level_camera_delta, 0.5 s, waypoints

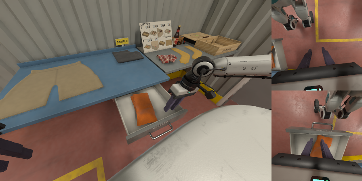R 184 428 279, -21 98 -4, -90 -21 -37, 34. L -355 333 41, 0 100 0, -86 0 -52, 45. Base. Head -32 46. Camera 1281, 0 72 70, 100 0 0

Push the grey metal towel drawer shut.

R561507467499496506490 L500500500 E500500
